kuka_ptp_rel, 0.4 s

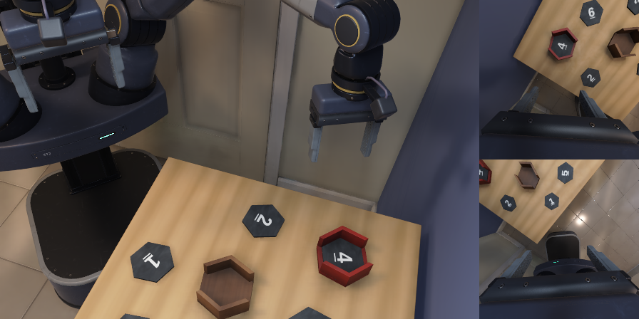R joints -40 36 3 53 -17 105 40, 445 18 304, 0 0 -100, 0 -100 0, 110. L joints 13 39 4 48 -18 83 -28, 603 383 159, 13 -6 -99, -30 -96 2, 81. Torso joints 397. Camera 973 -2 714, -58 31 -76, 45 89 2

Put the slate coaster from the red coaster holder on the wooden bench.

R: PTP_REL {A1 -0.03, A2 -0.09, A3 0.01, A4 0.12, A5 0.00, A6 -0.04, A7 0.04}
L: PTP_REL {A1 -2.19, A2 17.15, A3 1.00, A4 -21.16, A5 -0.22, A6 1.88, A7 -5.39}
